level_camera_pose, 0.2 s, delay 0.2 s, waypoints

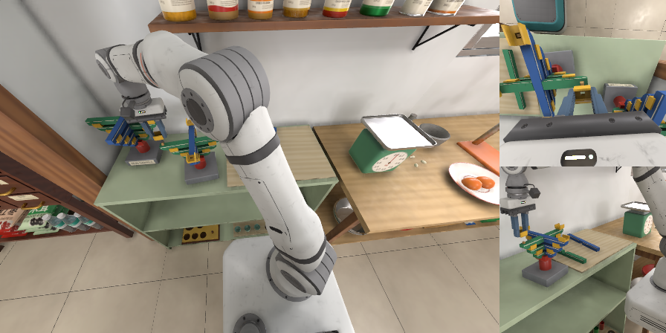R -320 386 450, -1 100 1, -97 0 -24, 29. Base. Camera 610, 0 78 62, 100 0 0
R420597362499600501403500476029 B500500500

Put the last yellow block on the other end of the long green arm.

R421600361500600501403500476000 B499500500
